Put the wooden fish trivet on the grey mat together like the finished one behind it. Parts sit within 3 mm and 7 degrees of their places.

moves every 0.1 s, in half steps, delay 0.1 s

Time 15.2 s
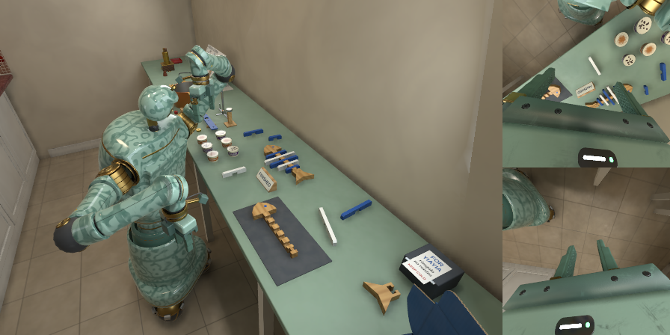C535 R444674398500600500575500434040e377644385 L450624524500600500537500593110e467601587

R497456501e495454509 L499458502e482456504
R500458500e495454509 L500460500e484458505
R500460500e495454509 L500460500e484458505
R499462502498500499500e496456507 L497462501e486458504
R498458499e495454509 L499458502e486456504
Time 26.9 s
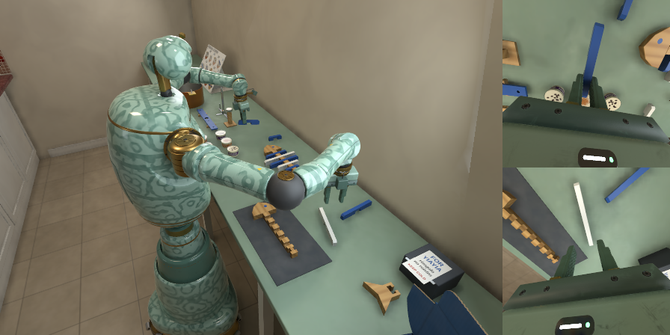C535 R564677436499600500600501509040e516614384 L485676608503600502535500406013e412612616

R501590492
R499556496
R500524500
R500504500 L498498499
hold
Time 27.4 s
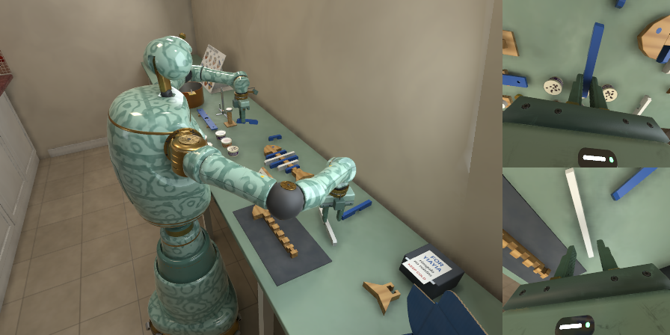C535 R565691435500600500600500509040e516620384 L484675607500600500534500406013e413611616

hold
hold
R499526502
R501550504
R499550502
R500536500
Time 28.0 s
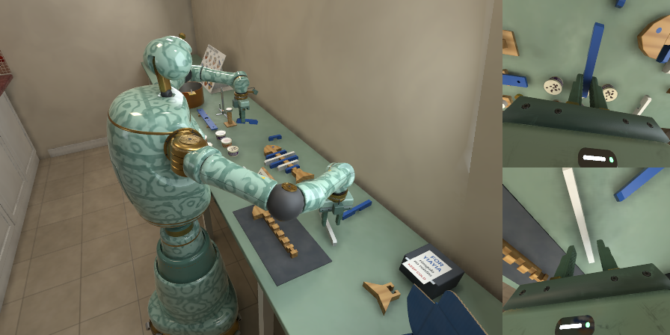C535 R565698436500600500600500509040e517623386 L484675607500600500534500406013e413611616

R500530500
R500528500
R498526499
R498518499
R498510499
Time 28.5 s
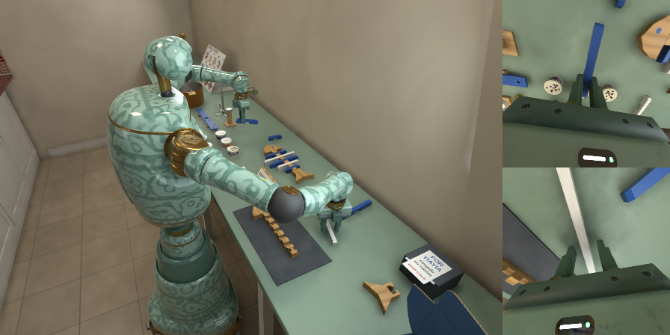C535 R564706435500600500600500509040e517626387 L484675607500600500534500406013e413611616

hold
hold
R500498500500500500460
hold
hold
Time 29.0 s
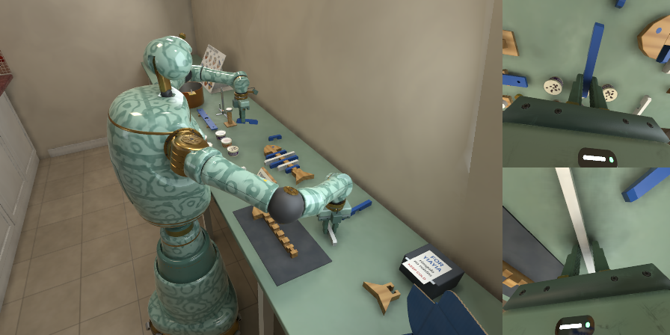C535 R564706435500600500600500509013e517626387 L484675607500600500534500406013e413611616

hold
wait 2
R496470501
R489442501500502500500
R472434501500514500500
R453442503500528500500
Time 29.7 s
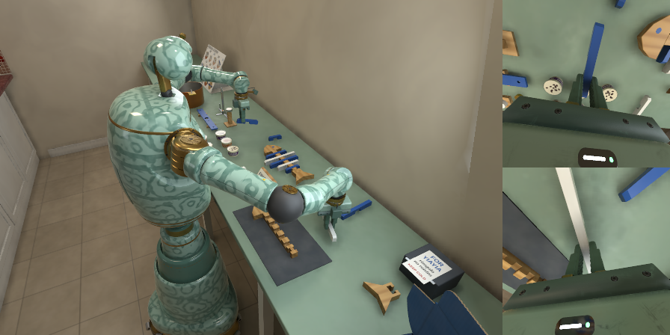C535 R563699436500600500600500508013e517624385 L484675607500600500534500406013e413611616

R433452504499542502500
R418464506499552502500
R404474507499558502500
R394482508499560502500
R389488508499560502500
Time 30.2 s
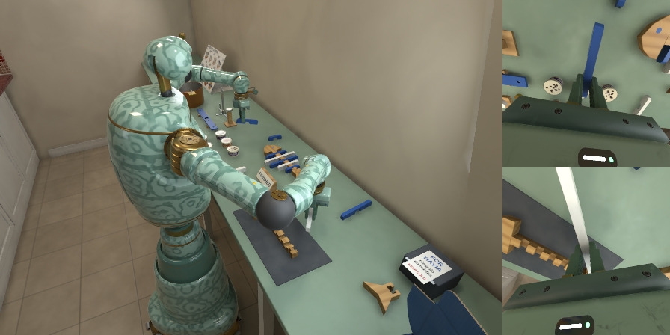C535 R543688437501600500594499466013e510620376 L484675607500600500534500406013e413611616

R387494508501560503500
R394502508501560503500
R401508506499560502500
R418514506499556502500
R433522504499550502500e497504497
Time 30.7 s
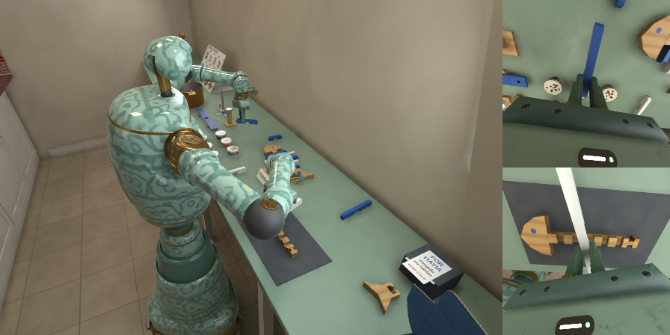C535 R516688439501600500563499422013e503620370 L484674607500600500534500406013e413611616

R452532505500538500500
R469538504500524500500
R485532501500512500500
R496518499
R500506500
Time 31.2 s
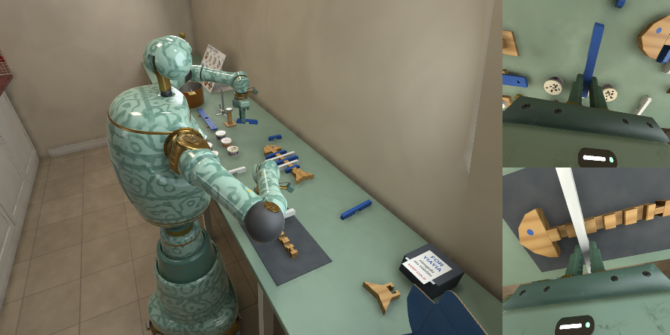C535 R507696440501600500542500409013e504623370 L484675607500600500534500406013e413611616

hold
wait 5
R501500498
hold
hold
hold
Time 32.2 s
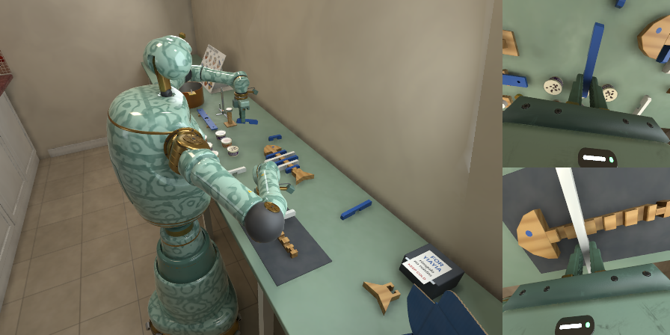C535 R508696440501600500542500409013e503624370 L484674607500600500534500406013e413611616

R499502502
R498504506
R499510504
R497516501
R498516499
R500514500
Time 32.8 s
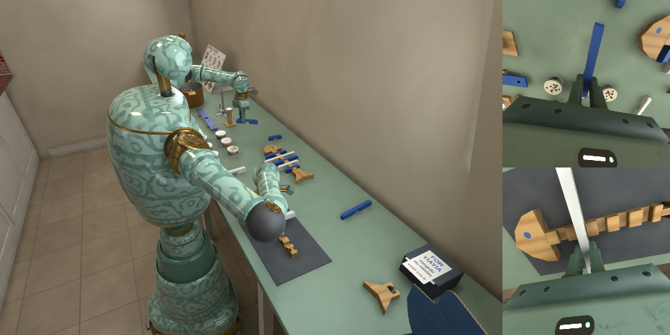C535 R507699441500600500542500409013e504625371 L484675607500600500534500406013e413611616

R500514500
R500514500
R500514500
R500516500
R501516498
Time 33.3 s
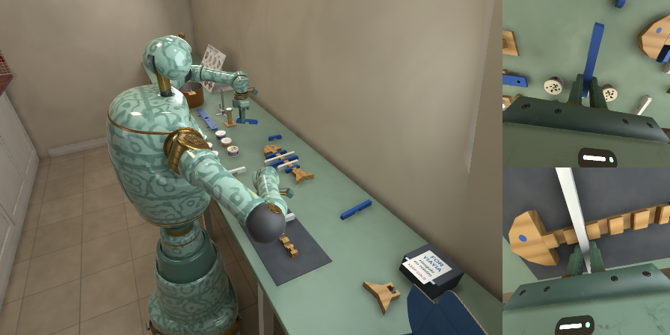C535 R507703441501600500542500409013e505626372 L484674607500600500534500406013e413611616

R501510498
hold
hold
hold
R498502499500500500511
hold
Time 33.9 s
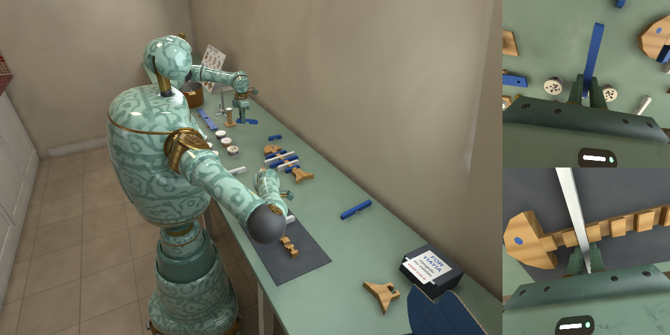C535 R507705441500600500542500409013e505627372 L484675607500600500534500406013e413611616

hold
hold
R500494500
R502470501
R510446501
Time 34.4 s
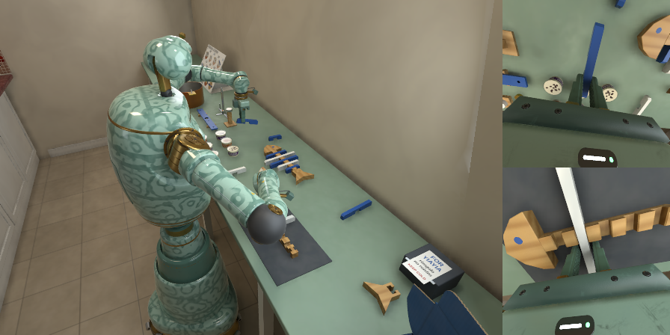C535 R508703441500600500542500409024e505626372 L484675607500600500534500406013e413611616

R544438509501498496500
R583446518504498493500
R608460524505496491500
R620470526505496491516
R622478527505496491500
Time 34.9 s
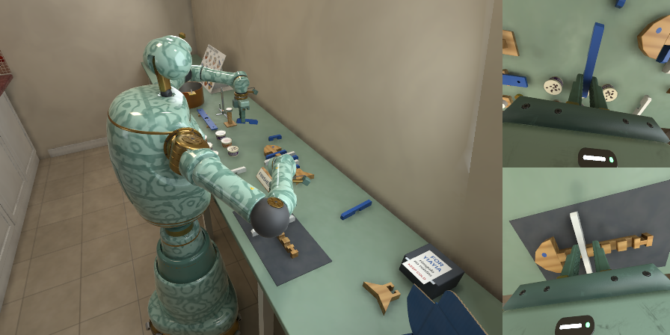C535 R526691444505600502544500410024e507623373 L484675607500600500534500406013e413611616

R622482527505496491500e535494540
R624484528506494489500
R624486526504496489500
R624490526504496489500
R624492526506496489500
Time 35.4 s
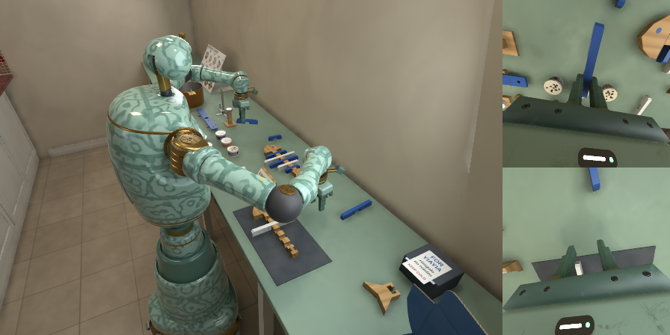C535 R561687452513599507548500412040e518622387 L484674607500600500534500406013e413611616

R624496528506496487500
R622500527506494487500
R602510522506494487500
R579518517504496489500
R544520509
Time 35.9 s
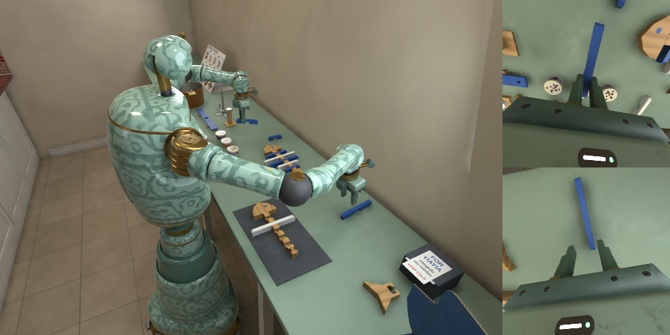C535 R587688458520597513551501414040e524624400 L484675607500600500534500406013e413611616

R516514503
hold
R501502498501500498500
hold
hold
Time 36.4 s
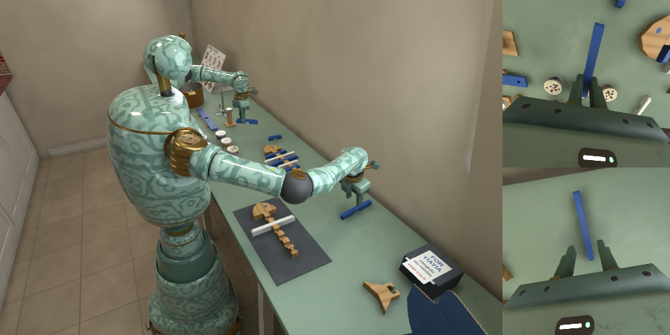C535 R592690459522597513552500414040e525626405 L484674607500600500534500406013e413611616

R500526500
R502548501
R502552501
R502538501
R498532499
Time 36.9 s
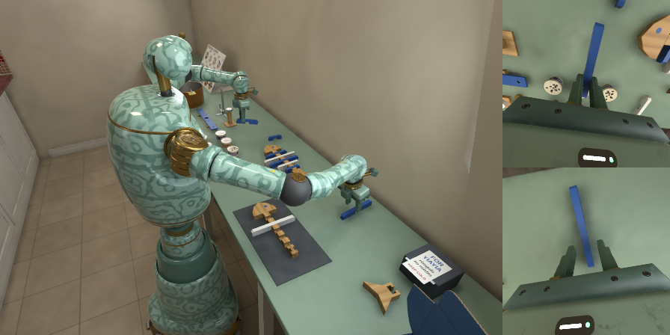C535 R592700459522597513552500414040e525631407 L484675607500600500534500406013e413611616

R498528499
R498524499
R500518500
R500510500
hold
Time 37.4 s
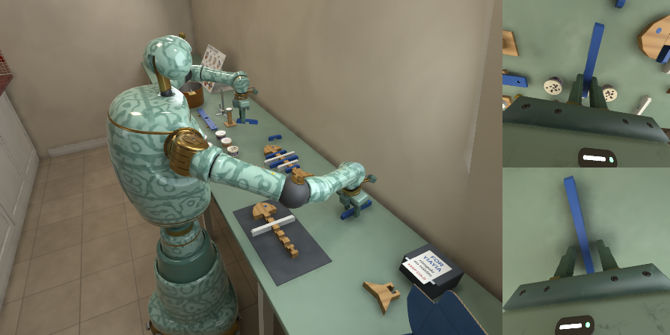C535 R592705459522597513552500415040e525634409 L484675607500600500534500406013e413611616

hold
R498498499500500500460
hold
hold
hold
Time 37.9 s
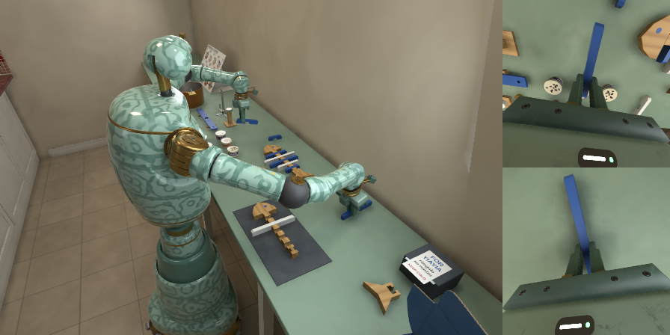C535 R592705459522597513552500415013e525634409 L484675607500600500534500406013e413611616

hold
hold
R498472499
R493444502
R474420508499500504500
R449414514495500509500
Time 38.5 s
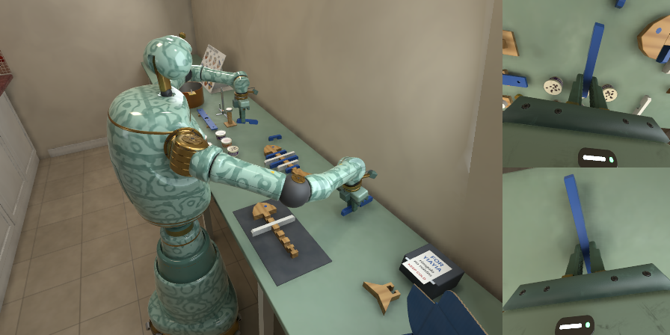C535 R591698459522597513552500414013e525631407 L484675607500600500534500406013e413611616

R423422522491498514500
R404438528490498518500
R392450531489500520500
R390456532488500521500
R402460528489500520500
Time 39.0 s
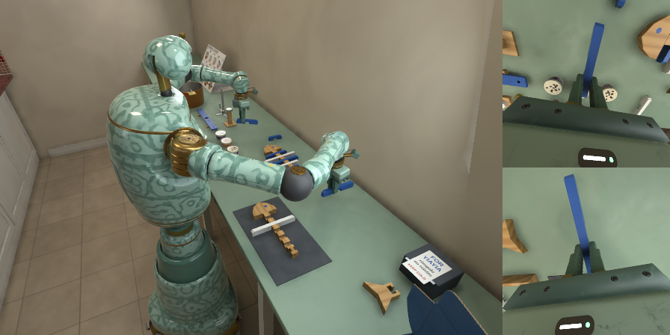C535 R569681465510599506552500414013e525621402 L484675607500600500534500406013e413611616

R423464522490500518500
R456478512
R483490507
R497498501499500502500
hold
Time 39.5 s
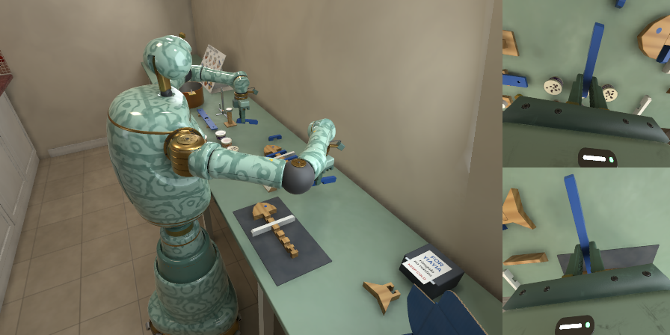C535 R556675469500600500552500414013e526617404 L484675607500600500534500406013e413611616

hold
B500499499
B497494489
B491485472
B485474454
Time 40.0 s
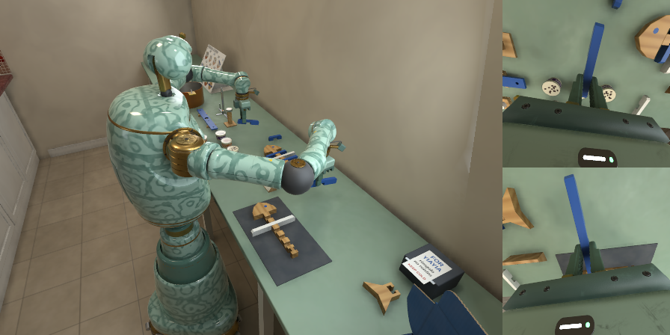C535 R555675463500600499549499413013e523616397 L488675603500600500531500405013e417611613

B481467443
B480466439
B482469443
B486476457
B492485475
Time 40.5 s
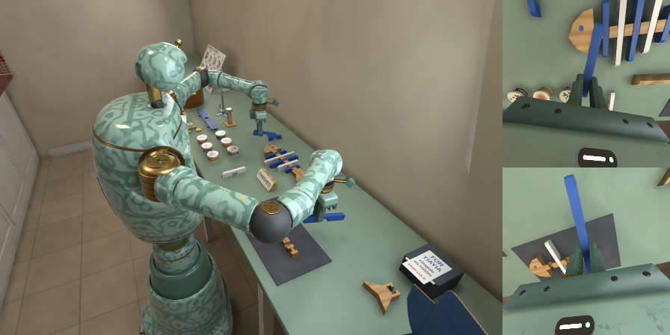C535 R546675415500600500531500405013e502617359 L508674566500600501512501401013e441611592

hold
hold
L500502506498500499500
R498498499
hold
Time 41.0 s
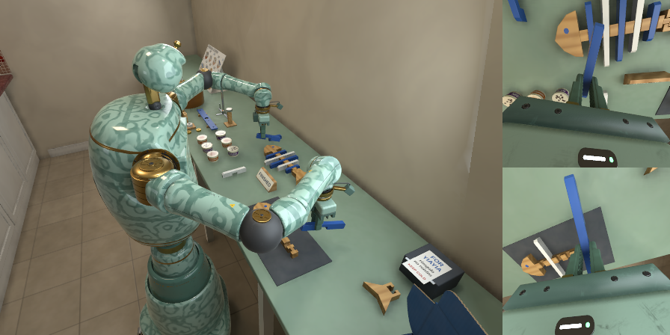C535 R546675413500600499529499404013e501616356 L509675564500600500510500401013e443611590

hold
hold
L500500500
hold
hold
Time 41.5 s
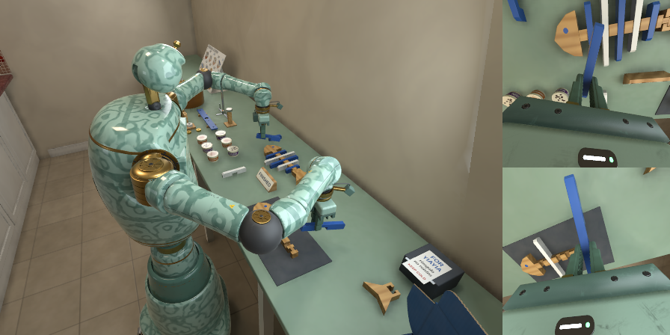C535 R545675413500600500529500404013e501616356 L509675563500600500510500401013e442611590

R479508512501498496500
R455516525503494491500
R433520536505492485500
R419522544506490483500
R409526549506490483500
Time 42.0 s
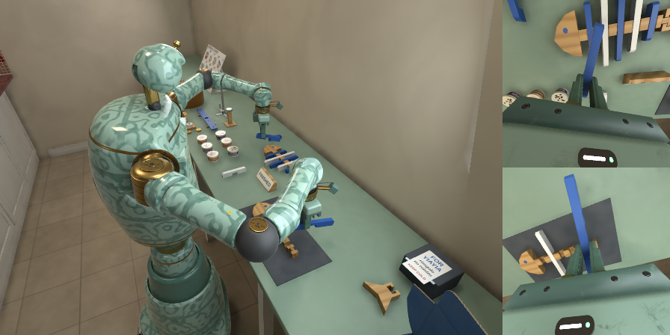C535 R535678418508600502533500406013e499619353 L509674563500600500510500401013e443611590

R408528551508490484500
R414538549508490484500
R427550540507490486500
R450556529505494491500
R473552516504496495500
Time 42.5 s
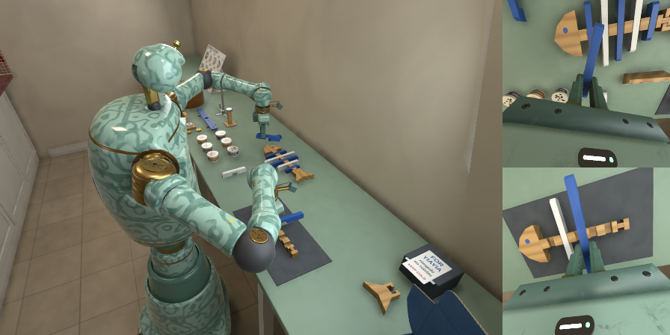C535 R514688430522597510541500409013e497627353 L509674563500600500510500401013e443611590

R490536505
R498518499
R501506498
R500502500
hold
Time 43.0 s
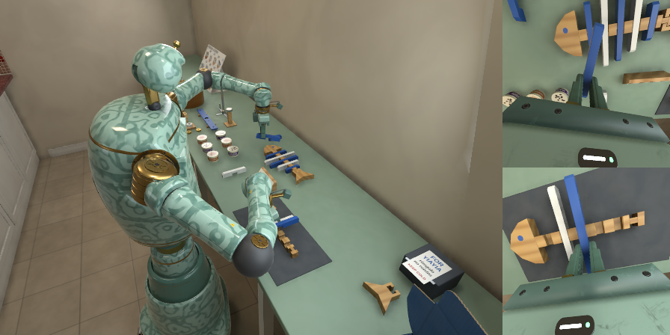C535 R512695432523597511542500409013e496632354 L509674563500600500510500401013e443611590

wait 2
R497500503
R494504506
R494512506
R497518501
R498518499
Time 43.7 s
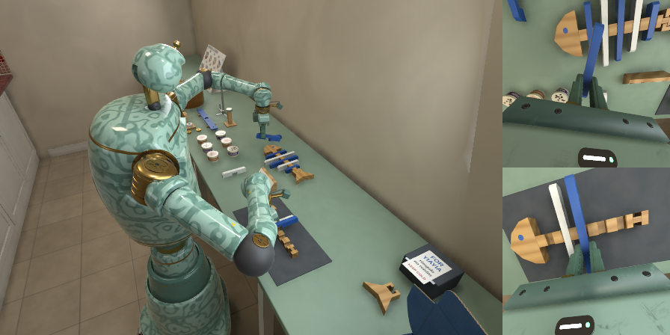C535 R511696433523597511543500410013e497633355 L509675563500600500510500401013e443611590

R500516500
R500514500
R500514500
R498514499
R498514499
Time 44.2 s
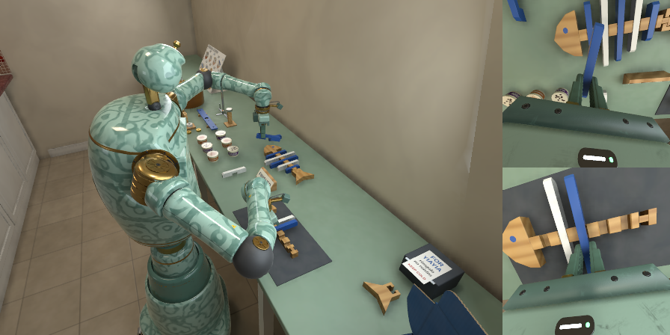C535 R511701433523597511542500409013e496636356 L509675563500600500510500401013e443611590

R500512500
R500510500
hold
hold
R498500499500502500511
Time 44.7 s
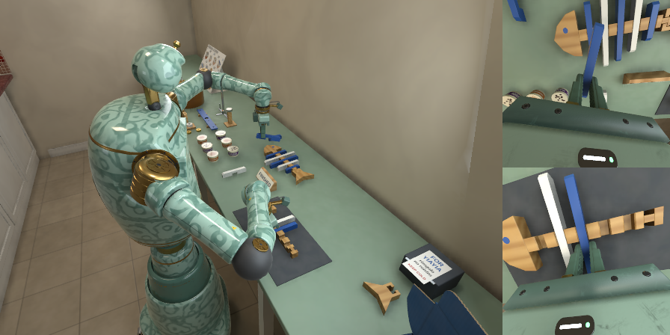C535 R511704433523597511543500410013e496637356 L509674563500600500510500401013e443611590

hold
hold
hold
R500494500 L499498496
R503468499 L498494470501498498500
R511438498499500502500 L496488437501496496500
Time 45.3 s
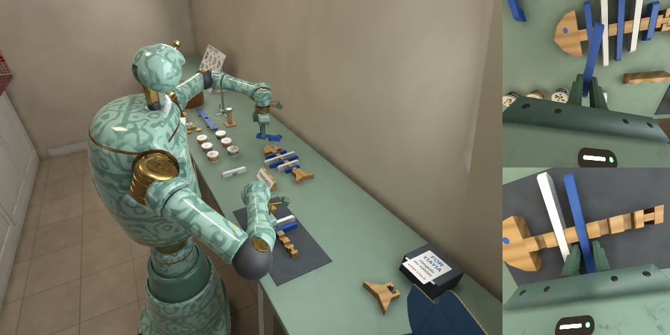C535 R511704433523597511542500409024e496637356 L509674563500600500510500401013e443611590

R546428488495500509500 L495482403500492494500
R585436481492500516516 L494478382501488492500
R610452476490500522500 L496478372501488490500
R619464475490498522500 L495480367501488490500
R608470476490498522500 L493482366499490491500
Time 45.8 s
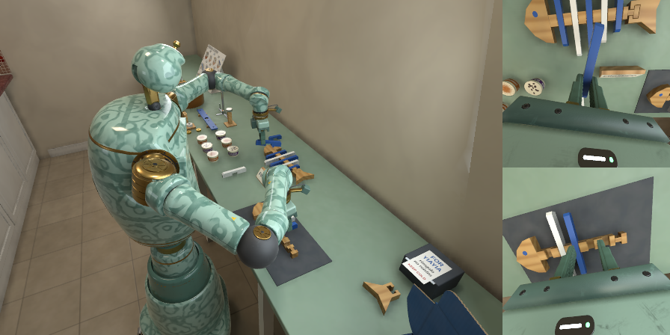C535 R527689429514599506542500409040e500627357 L508670538506600502518501402013e451610586

R585472481492500518500 L491486368498490493500
R550482490494500511500 L491492366501490492500
L493498366501490492500e588498410
L492504364501490492500
L493510366501490492500
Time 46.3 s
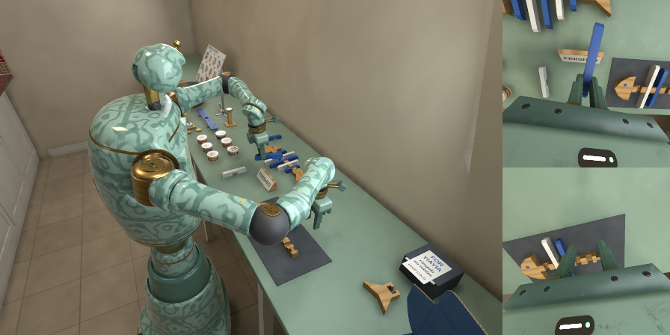C535 R545684425500600500543500410040e505621366 L507668500514599505528501404013e478610563

L492516368500490494500
L492524370500490494500
L492536375501490492500
L494548377503490491500
L495566392503490491500
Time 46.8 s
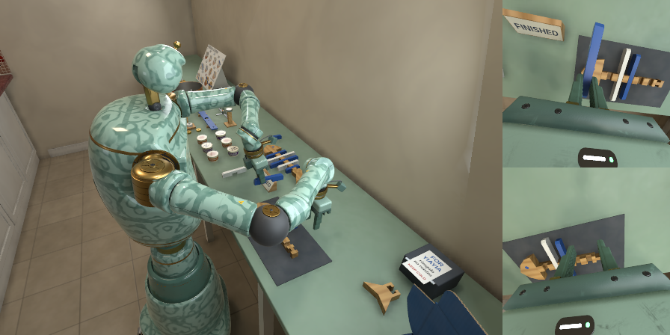C535 R545684425500600500542500409040e505621366 L505675466519598508537500407013e491615530

L496578412501492492500
L498578444500494494500
L498568474e495530465
L501546492e496512486
L502522501
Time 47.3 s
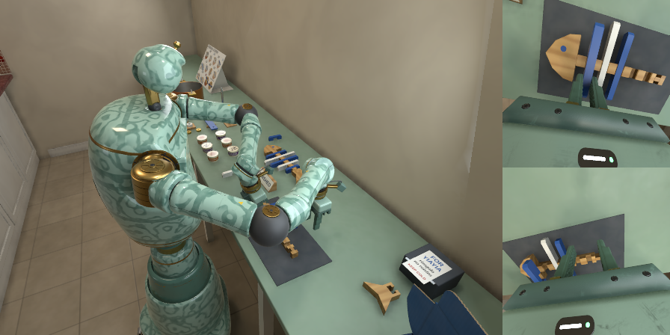C535 R545684425500600500542500409040e505621366 L504693449523597511543500410013e491624514

L499508502
hold
hold
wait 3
L500508500
L500516500501502503500
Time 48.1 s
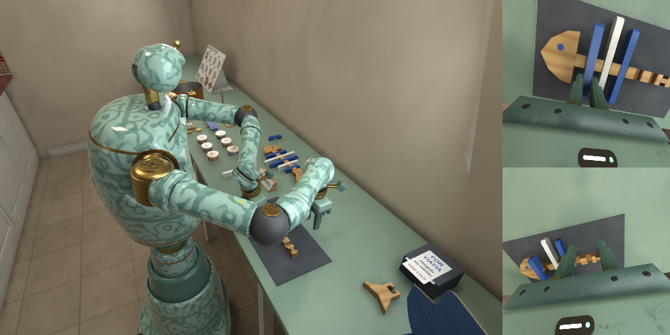C535 R545684425500600500542500409040e505621366 L504695449523597511542500409013e491625514

L500520500
L500520500
L498518499
L498516499
L500516500
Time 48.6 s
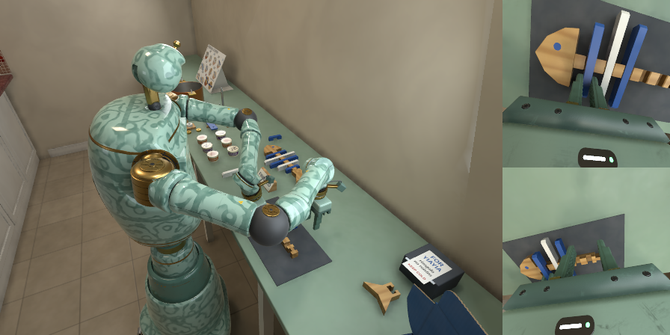C535 R545684425500600500542500409040e505621366 L504700449522597511542501409013e491629513

L500514500
L498512499
L498508499
hold
hold
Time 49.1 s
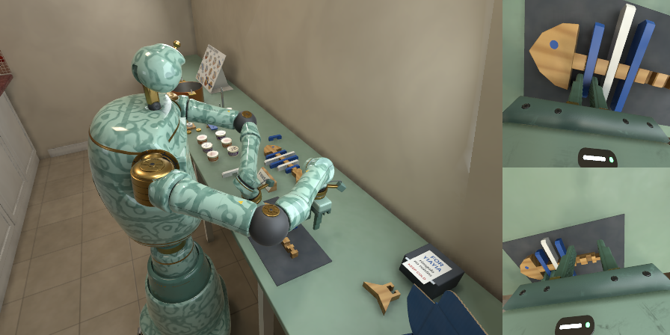C535 R545684425500600500542500409040e505621366 L504703449523597512542501409013e490630512

L499502502500500500511
hold
L500500500
hold
L498494499
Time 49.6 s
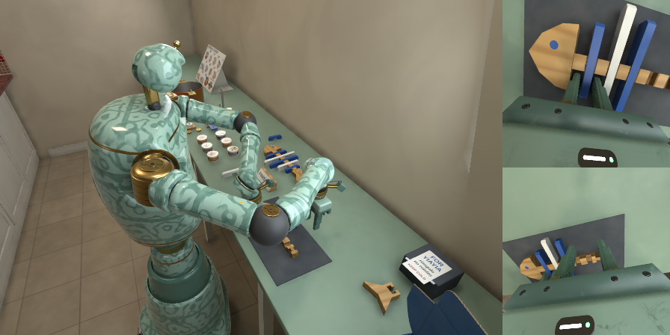C535 R545684425500600500542500409040e505621366 L504703449523597512542501409024e490630512

L499468502
L499440508
L503420535
L507418566
R500498500 L511428597500502500500
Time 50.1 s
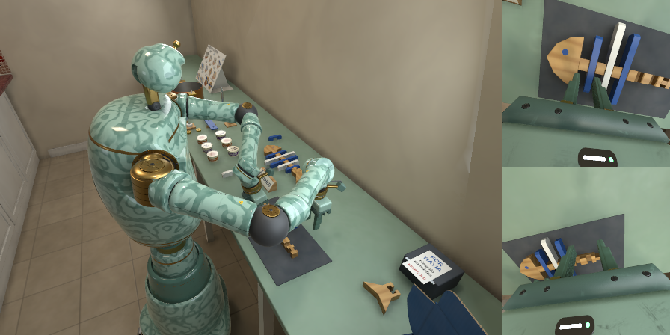C535 R545684425500600500542500409040e505621366 L505688456523597511542501409024e492620521

L512444614500502500516
L512458625500502500500
L513466627502502501500
L513474629502502501500
L514478632502502501500
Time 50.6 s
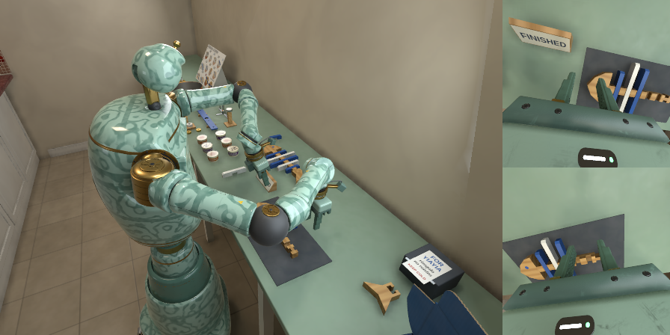C535 R545684425500600500542500409040e505621366 L508677487524597510539500408040e484611552

L514484632502502501500
L512486631502502501500
L513488629500502500500
L513490629500502500500
L513492629502502501500
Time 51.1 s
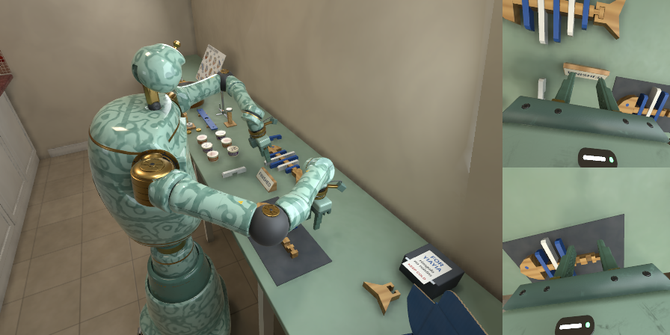C535 R545684425500600500542500409040e505621366 L512674518524597509537500407040e468608574

L514494632502502501500
L515496630502502501500
L514498632
L513500629500502500500
L513502629
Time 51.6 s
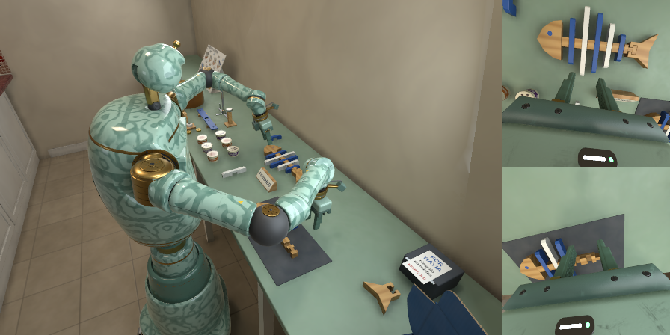C535 R545684425500600500542500409040e505621366 L515673552523597509536500407040e446609588

L513504627503502499500
L513506629503504499500
L513512627
L513518627500502500500e493500502
L514528625502502501500e507506498
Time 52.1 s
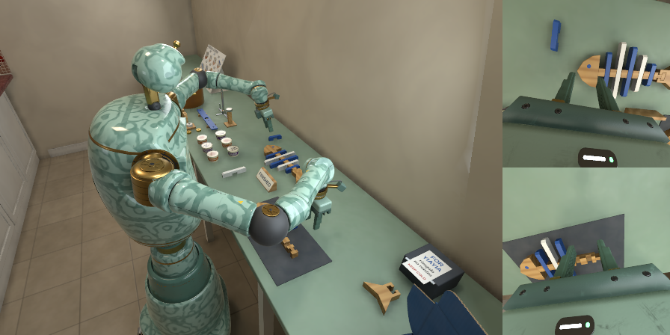C535 R545684425500600500542500409040e505621366 L519676589524597508533499406040e435611592

L512536618503504499500e518512496
L509552590
L508556558
L504546527
L502524505
